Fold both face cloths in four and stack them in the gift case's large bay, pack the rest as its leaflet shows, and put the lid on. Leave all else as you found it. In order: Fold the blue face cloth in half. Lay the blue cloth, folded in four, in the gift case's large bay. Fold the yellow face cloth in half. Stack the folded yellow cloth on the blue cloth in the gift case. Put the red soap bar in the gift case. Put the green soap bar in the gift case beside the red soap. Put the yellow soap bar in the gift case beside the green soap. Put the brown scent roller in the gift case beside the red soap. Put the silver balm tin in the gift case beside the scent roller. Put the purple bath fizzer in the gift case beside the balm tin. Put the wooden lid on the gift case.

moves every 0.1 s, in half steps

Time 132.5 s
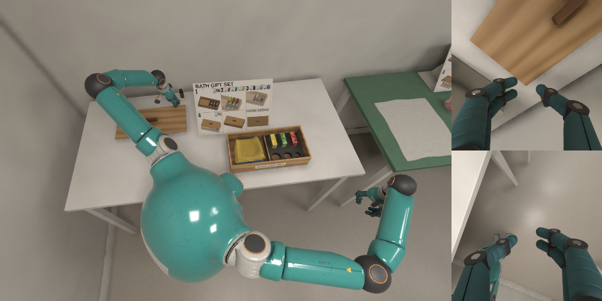C560 R642731315500600500566500425030t500476645i512523647m488523647e600677253 L424739473507596527418490556030t500524645i512477646m488477647e387644400

L502506619518456479500
L510508618517460480500
L517510614513466482500
L519512602508474488500
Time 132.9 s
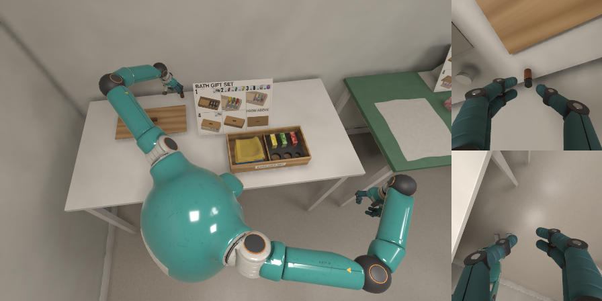C560 R642731315500600500566500425030t500476645i512523647m488523647e600677253 L426741498511592539405498530030t500524645i512477646m488477647e391655412

L518508582507484492500
L514506560504492495500
L508502534
L504502514
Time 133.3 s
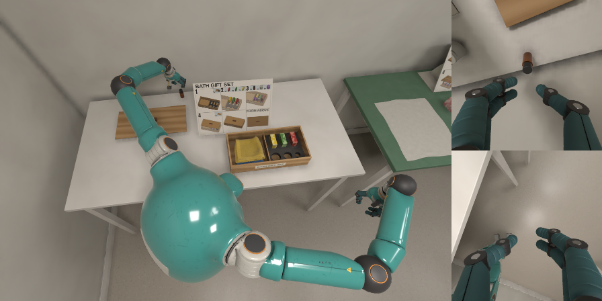C560 R642730315500600500566500425030t500476645i512523647m488523647e600677253 L428742509511591541403501525030t500524645i512477646m488477647e396664419

L502500504
hold
hold
L500508503t500506500i500494500m500494500
L499516504
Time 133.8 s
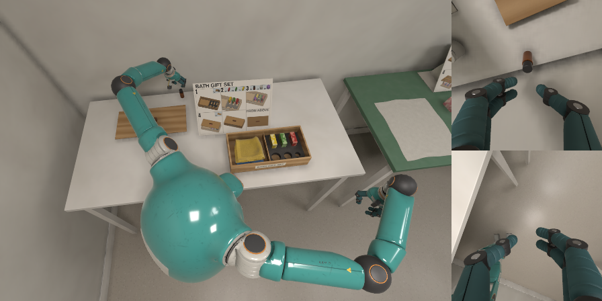C560 R642730315500600500566500425030t500476645i512523647m488523647e600677253 L428742509511590541403500525032t500525645i512476646m488476647e396664420

L500530506
L499538507
L499544507
L498542506500500503500
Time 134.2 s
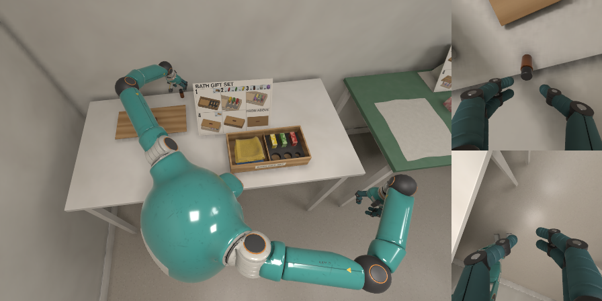C560 R642731315500600500566500425030t500476645i512523647m488523647e600677253 L428750511511591541403500525041t500530645i512471646m488471647e398668422

L500540503
L499534502500500500500
L500526500
L500516500
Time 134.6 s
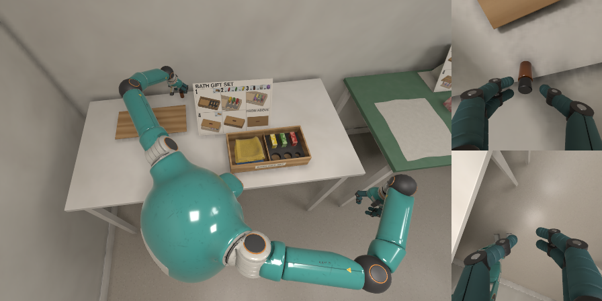C560 R642731315500600500566500425030t500476645i512523647m488523647e600677253 L428757511510591541403500525042t500530645i512471646m488471647e400672424

hold
hold
hold
Lt500495500i500505500m500506500
hold
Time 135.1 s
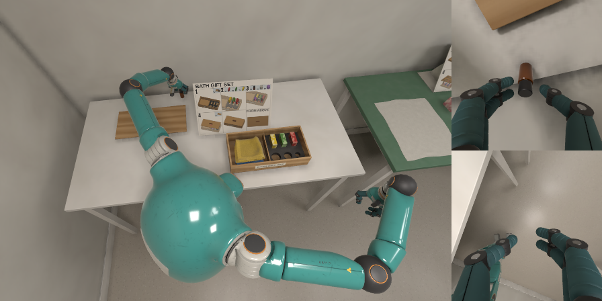C560 R642730315500600500566500425030t500476645i512523647m488523647e600677253 L428758511510591541403500525040t500529645i512472646m488472647e400673424

Lt500495500
Lt500495500i500504500m500506500
Lt500495500i500504500m500506500
Lt500495500i500504500m500506500
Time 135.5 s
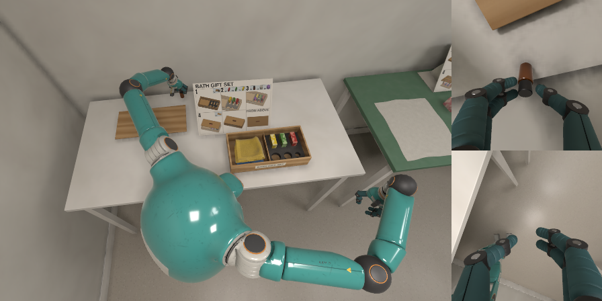C560 R642731315500600500566500425030t500476645i512523647m488523647e600677253 L428758511510591541403500525027t500522645i512477646m488479647e400673424

Lt500495500i500504500m500506500
Lt500495500i500504500m500506500
Lt500495500i500504500m500506500
Lt500499500i500501500m500506500
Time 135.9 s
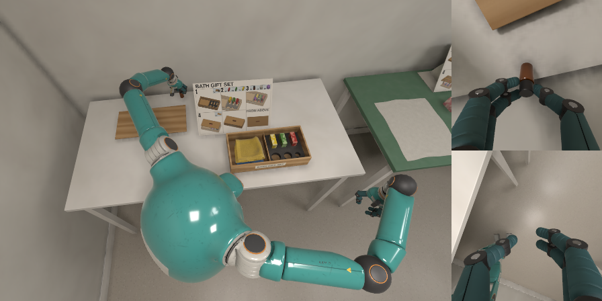C560 R642731315500600500566500425030t500476645i512523647m488523647e600677253 L428758511510591541403500525017t500517646i512481647m488486647e400673424

Lt500501500i500499500m500506500
Lm500506500
Lm500506500
Lt500496499i500503500m500503499
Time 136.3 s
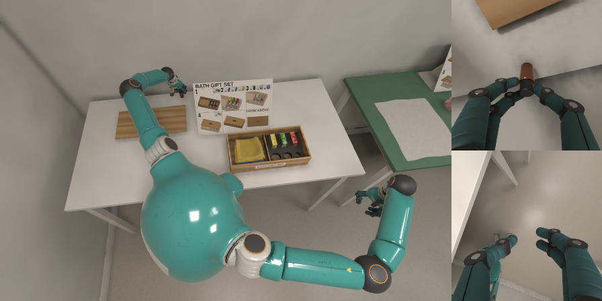C560 R642731315500600500566500425030t500476645i512523647m488523647e600677253 L428758511510591541403500525016t500518646i512480647m488491647e400673424

Lt500492497i500506498m500505497
Lt500491497i500507498
Li500507498m500504498
Lt500492497i500508497m500504498
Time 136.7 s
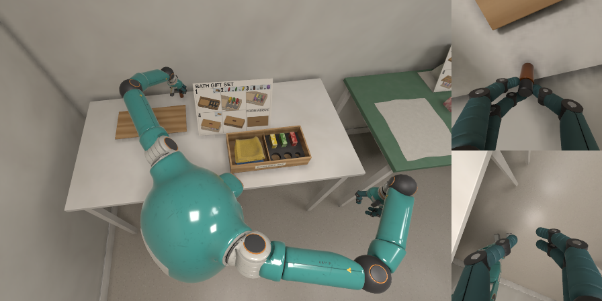C560 R642731315500600500566500425030t500476645i512523647m488523647e600677253 L428758511510591541403500525010t500515645i512481647m488495646e400673424

Lt500491497i500510497m500505498
Lt500490497i500511497
Lm500505498
Lt500496498i500506498m500502499
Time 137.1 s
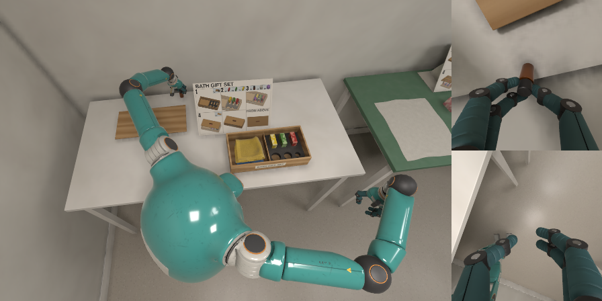C560 R642731315500600500566500425030t500476645i512523647m488523647e600677253 L428758511510591541403500525008t500513645i512481647m488496645e400673424

Lt500501500i500501500m500499500
Lt500502500i500499500m500498500
Lt500503500i500497500m500497500
Lt500504500i500496500m500495500
Lt500508500i500492500m500486501
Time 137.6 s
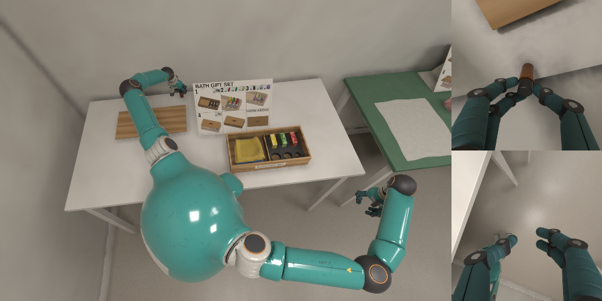C560 R642731315500600500566500425030t500476645i512523647m488523647e600677253 L428758511510591541403500525014t500517645i512478647m488493645e400673424

Lt500509500m500483501
Li500497500m500485501
Li500502500
hold
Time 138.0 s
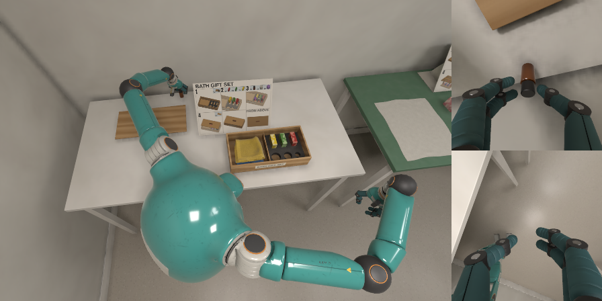C560 R642731315500600500566500425030t500476645i512523647m488523647e600677253 L428758511510591541403500525034t500526645i512473647m488477646e400673424

hold
Lt500500501
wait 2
L500498497
L499492492
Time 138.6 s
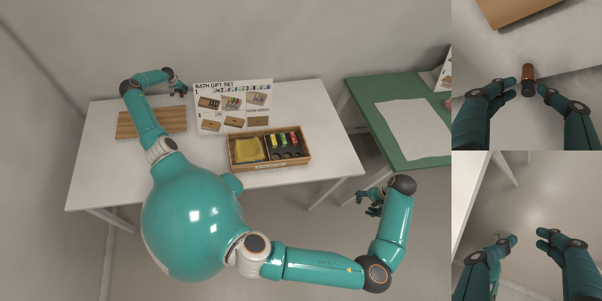C560 R642731315500600500566500425030t500476645i512523647m488523647e600677253 L428758511510591541403500525034t500526646i512475647m488475646e400672424

L498492490
hold
hold
hold
L496502505
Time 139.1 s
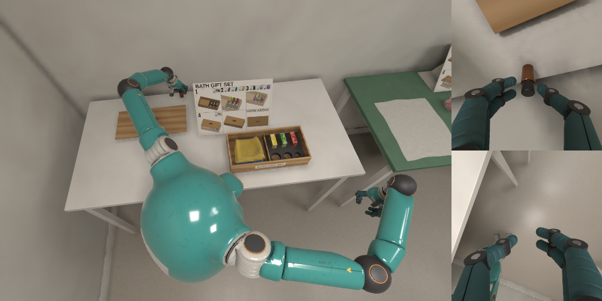C560 R642731315500600500566500425030t500476645i512523647m488523647e600677253 L428757510510591541403500525034t500526646i512475647m488475646e399671423

L491504508
hold
L497500503
hold
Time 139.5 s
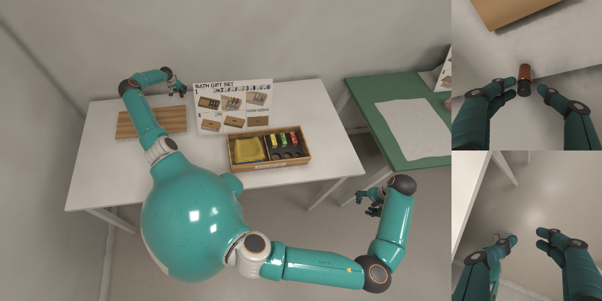C560 R642731315500600500566500425030t500476645i512523647m488523647e600677253 L426757511510591541403500525034t500526646i512475647m488475646e399672423

hold
L500500500t500495500i500505500m500504500
Lt500494500
Lt500494500i500506500m500505500
Lt500494500i500506500m500505500
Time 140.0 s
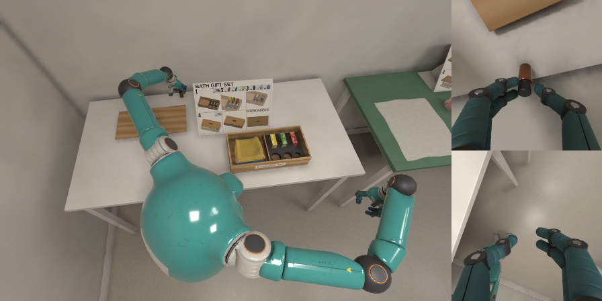C560 R642731315500600500566500425030t500476645i512523647m488523647e600677253 L426757511510591541403500525023t500520646i512480647m488479646e399672423

Lt500494500i500506500m500504500
Lt500494500i500506500m500505500
Lt500499499i500501499m500505500
Lt500500499i500501499
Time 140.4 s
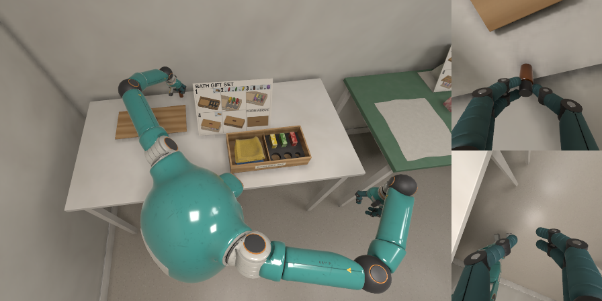C560 R642731315500600500566500425030t500476645i512523647m488523647e600677253 L426757511510591541403500525016t500517646i512483647m488484647e399672423

Lm500502500
Lt500492498i500506499m500502499
Lt500487496i500509498m500505498
Lt500484494i500512496m500508496
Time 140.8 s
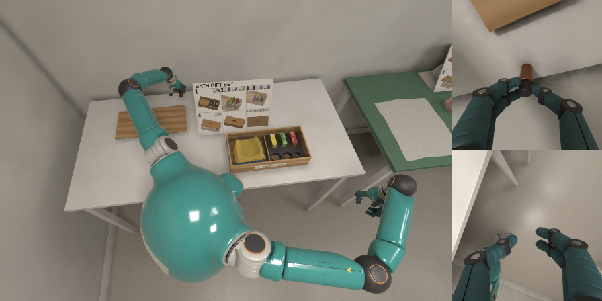C560 R642731315500600500566500425030t500476645i512523647m488523647e600677253 L426757511510591541403500525014t500515645i512484647m488485647e399672423

Lm500510496
Lt500487495
hold
hold
L500488497
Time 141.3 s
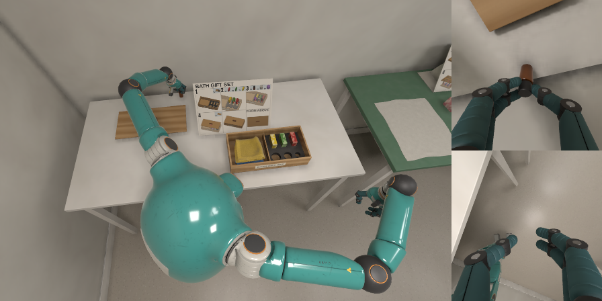C560 R642731315500600500566500425030t500476645i512523647m488523647e600677253 L426757511510591541403500525013t500514645i512484647m488485646e399672423

L499472492
L499452477499502502500
L497440460496508505500
L495432439492514506500
